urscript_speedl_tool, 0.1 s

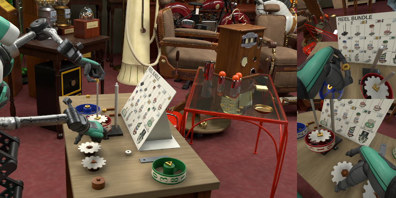R -208 670 1288, -23 87 44, 85 -4 53, 96, tips 16 -10 124, 23 99 126, 6 104 125, -10 40 66, -22 39 59. L -218 521 1583, 32 89 -32, -74 3 -67, 7, tips 18 -30 107, 19 -61 108, 6 -45 63, -10 -42 56, -22 -42 51. Base. Camera 736, 2 35 94, 100 -5 0

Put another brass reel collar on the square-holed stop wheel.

speedl(in_tool([0.000, 0.000, 0.000, 0.00, 0.00, 0.00]), a=5) # right
rq_move(1) # right
set_thumb([0.000, 0.000, 0.000]) # right
set_index([0.000, 0.000, 0.000]) # right
set_middle([0.000, 0.000, 0.000]) # right
set_ring([0.000, 0.000, 0.000]) # right
set_little([0.000, 0.000, 0.000]) # right
speedl(in_tool([0.175, 0.124, -0.021, 0.00, 0.00, 0.00]), a=5) # left
rq_move(253) # left
set_thumb([0.000, 0.000, 0.000]) # left
set_index([0.000, 0.000, 0.000]) # left
set_middle([0.000, 0.000, 0.000]) # left
set_ring([0.000, 0.000, 0.000]) # left
set_little([0.000, 0.000, 0.000]) # left
set_base([0.000, 0.000, 0.00])
